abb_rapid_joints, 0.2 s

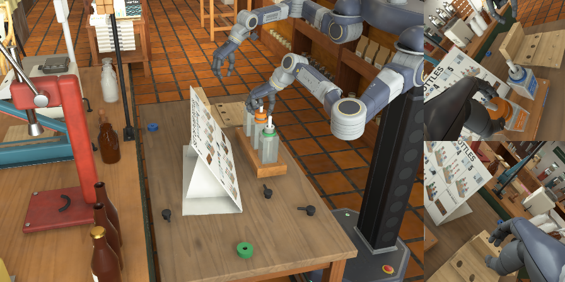R joints 69 96 -91 93 89 -52 11, 543 -315 225, 0 0 -100, 96 26 0, 23, tips 15 28 124, 24 66 125, 7 66 125, -10 40 66, -21 39 59. L joints 21 74 -83 101 52 -71 43, 467 -44 176, -2 -2 -100, -80 60 0, 38, tips 15 -21 124, 23 -74 126, 7 -74 125, -10 -42 56, -22 -42 51. Torso joints 597. Base. Camera 907 1217 861, -17 -84 -52, -98 21 -2
T_ROB_R: MoveAbsJ [69.4,96.2,-91.0,93.1,89.4,-51.9,10.6], vmax, fine, tool0;
T_ROB_R: g_MoveTo 23.3;
T_ROB_R: Set_thumb [15.0,27.6,124.1];
T_ROB_R: Set_index [24.1,65.6,124.8];
T_ROB_R: Set_middle [6.6,66.1,125.1];
T_ROB_R: Set_ring [-9.5,40.3,65.8];
T_ROB_R: Set_little [-21.4,38.8,59.5];
T_ROB_L: MoveAbsJ [21.1,74.5,-82.6,101.0,52.3,-71.3,43.5], vmax, fine, tool0;
T_ROB_L: g_MoveTo 38.5;
T_ROB_L: Set_thumb [15.2,-20.7,124.1];
T_ROB_L: Set_index [23.5,-74.3,125.6];
T_ROB_L: Set_middle [6.5,-74.0,125.2];
T_ROB_L: Set_ring [-10.1,-42.3,56.1];
T_ROB_L: Set_little [-22.0,-41.9,51.0];
Set_torso [597.1];
Set_base [0.0,0.0,0.0];

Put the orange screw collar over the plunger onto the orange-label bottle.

T_ROB_R: MoveAbsJ [69.4,96.3,-90.8,93.1,89.6,-52.1,10.5], vmax, fine, tool0;
T_ROB_R: g_MoveTo 23.1;
T_ROB_R: Set_thumb [15.0,27.7,124.1];
T_ROB_R: Set_index [24.0,65.0,124.8];
T_ROB_R: Set_middle [6.6,66.2,125.1];
T_ROB_R: Set_ring [-9.6,40.4,65.3];
T_ROB_R: Set_little [-20.8,39.5,59.7];
T_ROB_L: MoveAbsJ [23.9,75.2,-81.3,95.1,70.5,-63.3,11.5], vmax, fine, tool0;
T_ROB_L: g_MoveTo 23.8;
T_ROB_L: Set_thumb [16.0,-37.4,120.2];
T_ROB_L: Set_index [22.5,-65.2,124.2];
T_ROB_L: Set_middle [6.4,-65.8,123.1];
T_ROB_L: Set_ring [-10.2,-42.5,56.0];
T_ROB_L: Set_little [-21.3,-41.1,51.6];
Set_torso [596.0];
Set_base [-0.1,0.1,0.0];
